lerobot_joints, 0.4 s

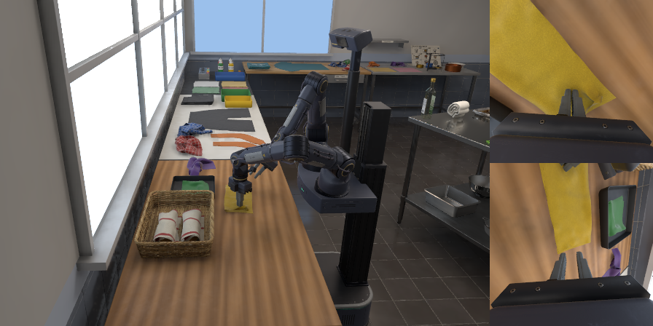R joints -74 48 -35 121 -62 19 21, 416 10 79, 59 -7 -81, 80 -10 59, 20. L joints 29 54 47 96 -65 66 -95, 496 186 14, 0 0 -100, -61 79 0, 2. Torso joints 490. Base. Camera 616 1813 905, -8 -92 -39, -100 8 2
{"right_j1.pos": -74.2, "right_j2.pos": 47.5, "right_j3.pos": -35.2, "right_j4.pos": 121.1, "right_j5.pos": -62.2, "right_j6.pos": 19.5, "right_j7.pos": 20.6, "right_grip.pos": 18, "left_j1.pos": 29.0, "left_j2.pos": 54.0, "left_j3.pos": 47.5, "left_j4.pos": 95.9, "left_j5.pos": -65.4, "left_j6.pos": 66.4, "left_j7.pos": -95.4, "left_grip.pos": 2, "t1.pos": 490.1, "forward.pos": 0.0, "left.pos": 0.0, "turn_left.pos": 0.0}

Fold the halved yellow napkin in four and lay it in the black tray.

{"right_j1.pos": -74.2, "right_j2.pos": 47.5, "right_j3.pos": -35.1, "right_j4.pos": 121.1, "right_j5.pos": -62.1, "right_j6.pos": 19.5, "right_j7.pos": 20.6, "right_grip.pos": 18, "left_j1.pos": 30.8, "left_j2.pos": 52.9, "left_j3.pos": 47.5, "left_j4.pos": 97.8, "left_j5.pos": -65.5, "left_j6.pos": 65.4, "left_j7.pos": -95.9, "left_grip.pos": 39, "t1.pos": 489.9, "forward.pos": 0.0, "left.pos": 0.0, "turn_left.pos": 0.0}
